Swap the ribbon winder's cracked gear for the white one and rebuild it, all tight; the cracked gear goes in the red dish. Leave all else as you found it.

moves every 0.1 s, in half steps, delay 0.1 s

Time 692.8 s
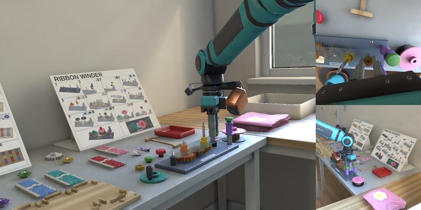C508 R541563509500600500522500598022

R501496498500368500500
R501496498500368500500
R501496498500368500500
R501496498500368500500
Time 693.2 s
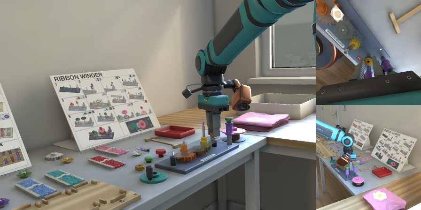C508 R541563509500600500453500588022

R501496498500368500500
R501496498500368500500
R501496498500368500500
R501496498500368500500
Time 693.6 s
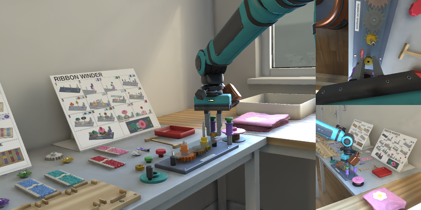C508 R541562509500600500401500516022

R500496500500368500500
R500496500500368500500
R500496500500368500500
R500496500500368500500
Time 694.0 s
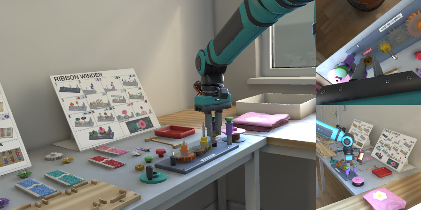C508 R541562509500600500421500439022

R501496498500368500500
R501494498500368500500
R501494498500368500500
R501492498500368500500
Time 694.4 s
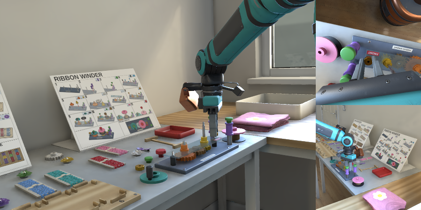C508 R541562509500600500491500400022

R499494497500372500500
R499494497500400500500
R499496497498434499500
R501496498498468499500
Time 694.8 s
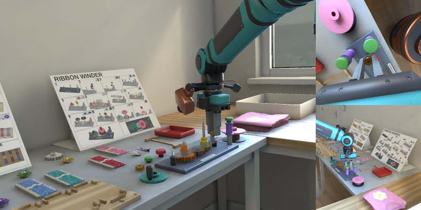C508 R541562509500600501558500419022

hold
hold
hold
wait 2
R499484497
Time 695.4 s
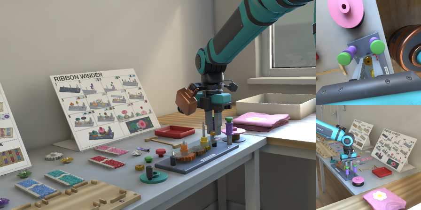C508 R541562509500600500565499424022

R492472498
R471462497502498501500
R444464499502496501500
R406486500500494500500
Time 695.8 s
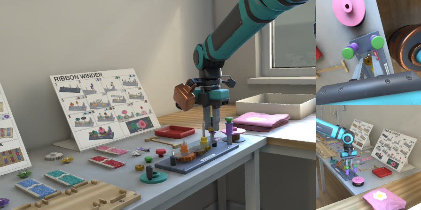C508 R537556509500600500566500425022

R379514500500492500500
R366542498499492502500
R375558497499494502500
R411568497499496502500
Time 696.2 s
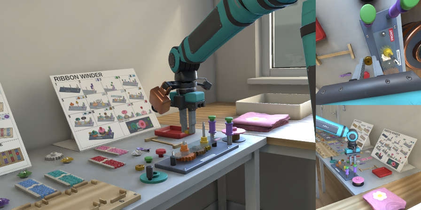C508 R515562509501600500569499428022

R446570498
R478556497501498503500
R492538498
R499518497
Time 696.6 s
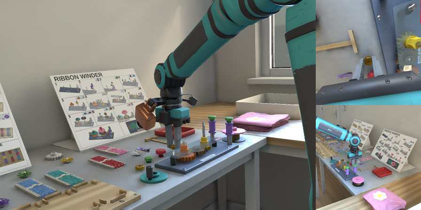C508 R508573509500600500570500429022

R501506498500500500513
hold
hold
hold
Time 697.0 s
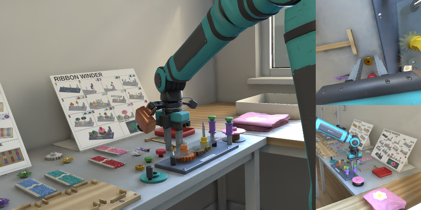C508 R508574509500600500570500429035

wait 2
R501484498
R501468496
R505440491
R512422481500498500535
R533424456500496500500
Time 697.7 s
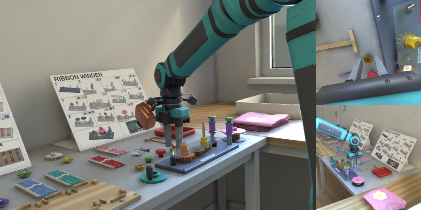C508 R509569509500600500570500429035

R551440430500494500500
R565466411500492500500
R568490410500492500500
R553520431500494500500
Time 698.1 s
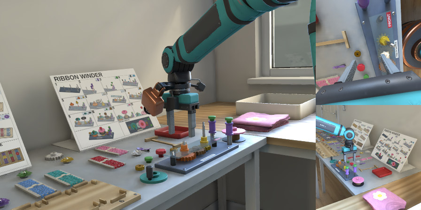C508 R518558497500600500573500432070

R533542454
R515546478
R505536491
hold
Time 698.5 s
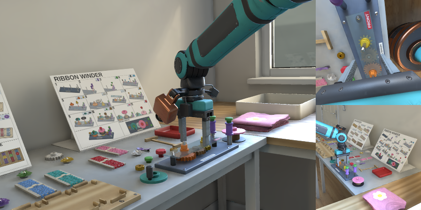C508 R523564489500600500574500433070

R501506498
hold
R501498498500498500460
R501498498500498500460
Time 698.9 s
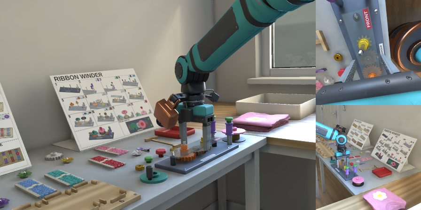C508 R524566489500600500574500433070

R501496498500500500460
R501498498500500500490
R501498498500500500490
R501498498500500500490
hold
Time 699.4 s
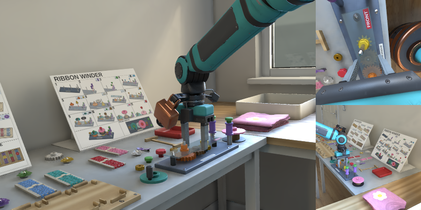C508 R524566489500600500575500434055

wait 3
R501486498
R501470498
R501442498
R501416498
R501390498
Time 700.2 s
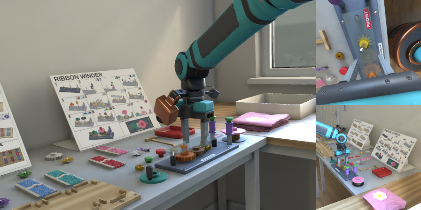C508 R524560489500600500575500434055

R500380500501502498500
R495388511501514498500
R487408527500530500500
R475446553500554500500
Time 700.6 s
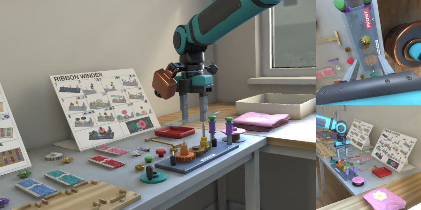C508 R523541490500600500572500430055

R466482575500574500500
R459514592500590500500
R457530598500596500500
R456536599502600501500
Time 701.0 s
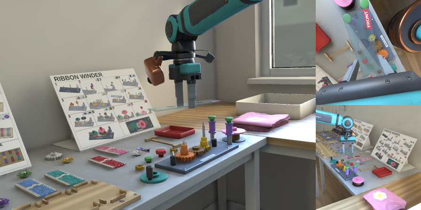C508 R518537502500600499540499408055

R456538599502600501500
R456538599502600501500
R456540599502600501500
R458550594503594499500
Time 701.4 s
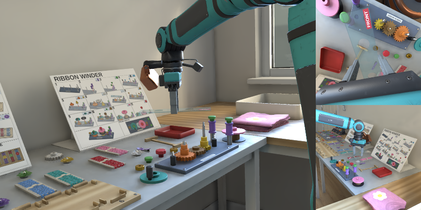C508 R509545522500600499472499404055

R463562585503586499500
R473574561502564501500
R482578538502542501500
R491564516
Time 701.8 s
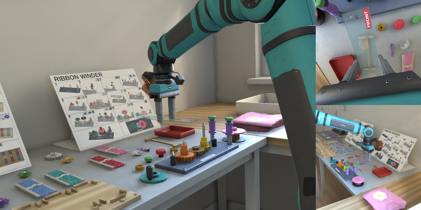C508 R503557537500600499430500429055

R496546505
R501522498
R501508496500500500500
hold
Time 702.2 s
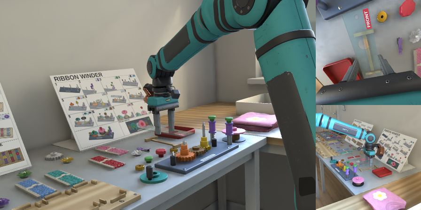C508 R502565538500600500426500433055

hold
hold
R499504497
R499514497
R499526497
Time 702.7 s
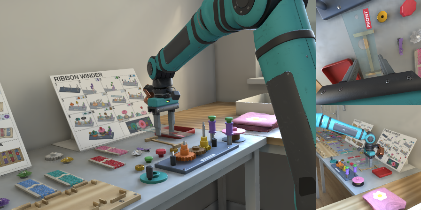C508 R502566538500600500426500433055

R501532498
R501530498
R501522498
R501510498
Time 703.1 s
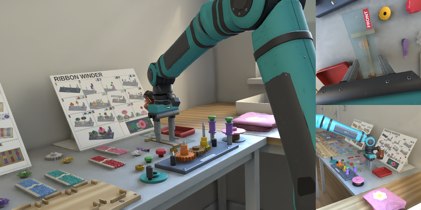C508 R502572538500600500426500433055

R501502498502500501515
hold
hold
hold
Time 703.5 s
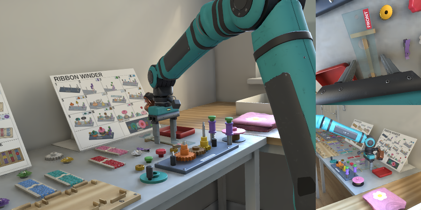C508 R502573538500600500426500433070

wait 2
R499486497500502500500
R500470494500504500500
R505444485500512500500
R514426469500524500500
R527424441500550500500
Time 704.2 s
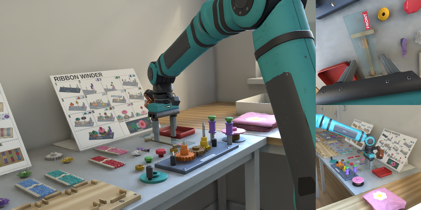C508 R503567537500600500423500436070

R538434411500572500465
R548452393500590500500
R551464384500598500500
R553472383498602499500
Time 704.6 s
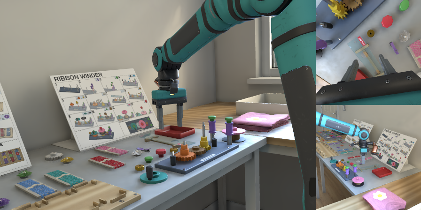C508 R508557524500600500405500468049

R552474380498602499500
R553480383498600499500
R550490388500594500500
R541518408501578498500
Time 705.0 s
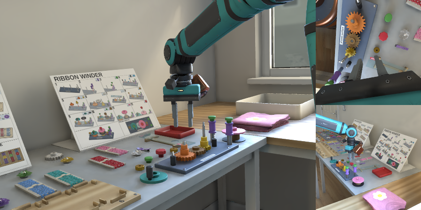C508 R518553504499600500405499530035

R530546432499558497500
R516566461498534499500
R508566482
R504552493500504500500
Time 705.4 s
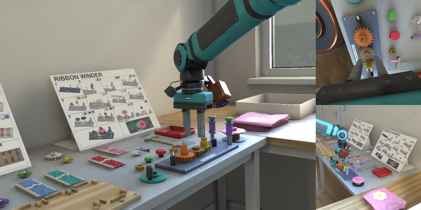C508 R524561490500600500425500566035

R501534496
R501516498
R501506498500500500465
hold
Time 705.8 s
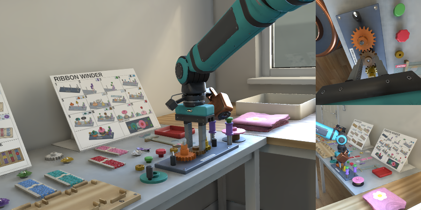C508 R524567490500600500425500567031

R501498498
hold
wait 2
R501486498
R501470498
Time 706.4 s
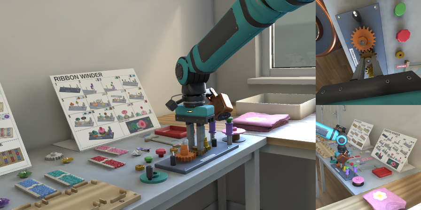C508 R524567490500600500425500567021

R501442498
R501416498
R500392500
R499382504
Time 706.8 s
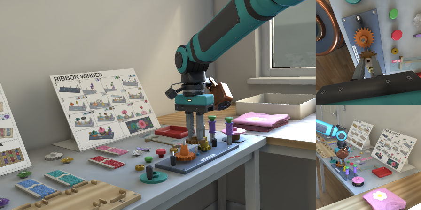C508 R524554490500600500425500567021

R497392518
R494418540
R490458572
R485496600
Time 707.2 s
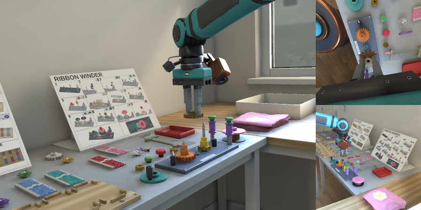C508 R523539494500600500425500567021

R480524624
R478538638
R478544644
R480544645
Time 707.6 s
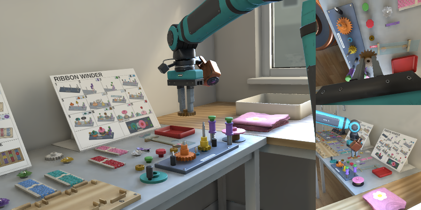C508 R520543517500600499425501567021

R480544645
R478544644
R478546644
R479544640
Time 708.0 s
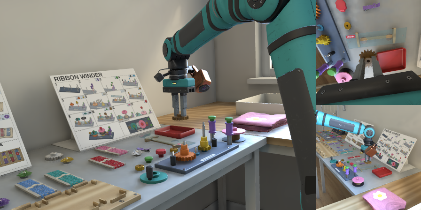C508 R516553546500600499425501567021

R482542624
R485536602
R489530570
R491520541
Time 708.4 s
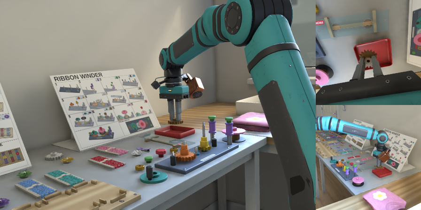C508 R513560566500600499425501566021

R497512518
hold
hold
hold
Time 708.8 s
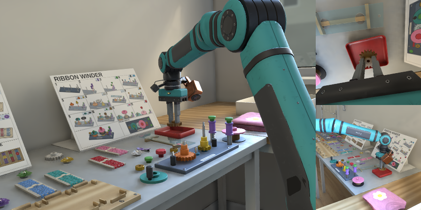C508 R513562569500600500425500567021

R499506497
R499516497
R499530497
R501538498
R501534496
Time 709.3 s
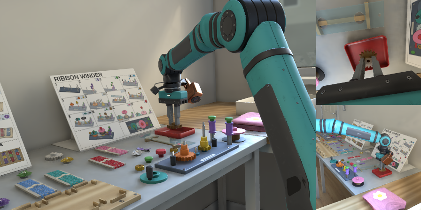C508 R512565569500600500425500567021

R501524498
R501512496
R501504498500500500515
hold
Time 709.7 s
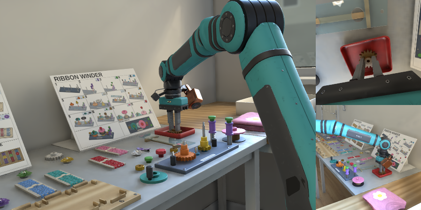C508 R513571568500600500425500567021

hold
hold
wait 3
R499496496
hold
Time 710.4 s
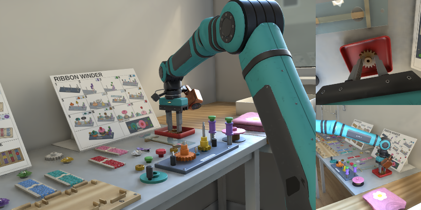C508 R513571569500600500425500567036

hold
hold
R499482497
R495468494
R479446487500504500500
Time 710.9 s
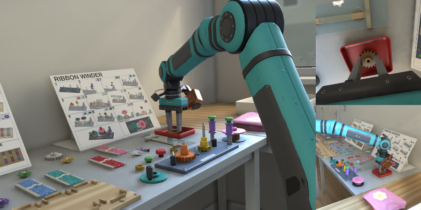C508 R512569568500600500425500567036

R460436475500510500500
R423444457500518500500
R393462439502524501500
R370480426500528500500
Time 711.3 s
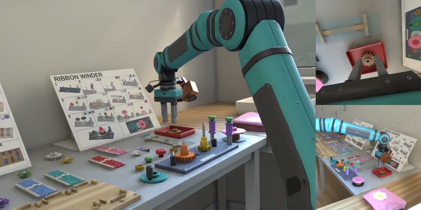C508 R504560564500600500430500572036

R362488419500530500500
R358492418500532500500
R356496417500532500500
R356496419500532500500
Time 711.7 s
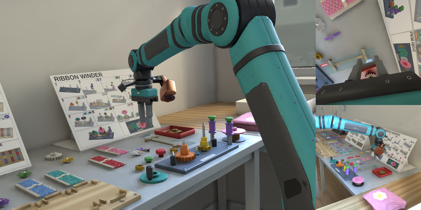C508 R482558552500600500443500582036

R356496419499532502500
R357494420499532502500
R358494418499532502500
R356494417499530502500
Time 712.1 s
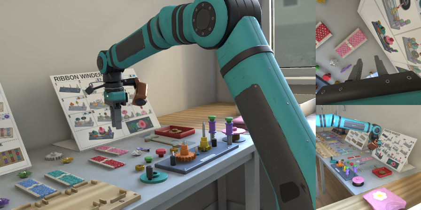C508 R456558538500600500461500592036

R356496417499530502500
R356496419499532502500
R361498421500532500500
R375510430500528500500
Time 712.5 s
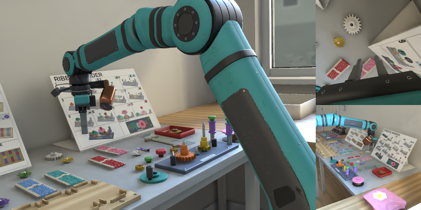C508 R428557522500600500482500598036

R399520441499522502500
R436530463499514502500
R468530482
R492520493
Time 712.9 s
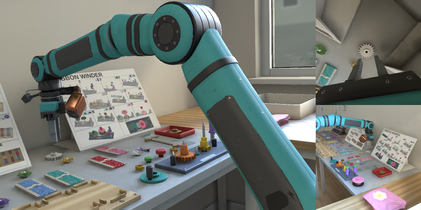C508 R411562512501600501495499600036

R499508497
hold
hold
hold
hold
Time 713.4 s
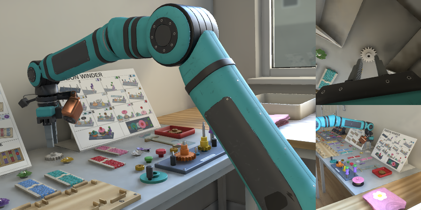C508 R410564512500600500495500600036

hold
R504498501
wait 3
R502506501500502500500
R500516500500504500500
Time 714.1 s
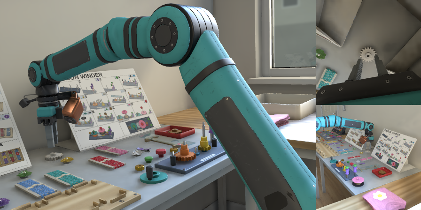C508 R410564512500600500495500600036

R500528500500506500500
R501532498
R503530499
R503524499
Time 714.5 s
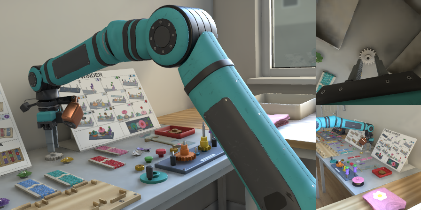C508 R410569512500600500498500600036

R503514499
hold
hold
R501496498500500500465
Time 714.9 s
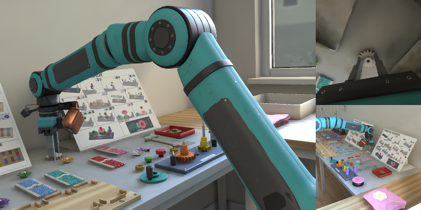C508 R410572512500600500498500600036

hold
hold
hold
hold
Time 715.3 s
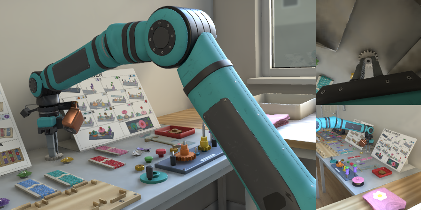C508 R410572512501600500498500600020

hold
R502486501
R504470499
R513444498499498502500
R527428494500496500500
R558430489500488500500
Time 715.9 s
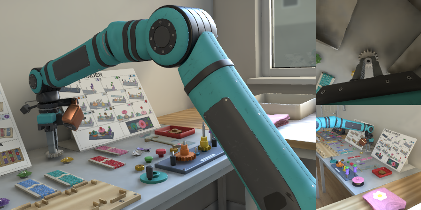C508 R410568512500600500498500600020

R588446481500482500500
R620468477500476500500
R642484473500472500500
R652496470500470500500
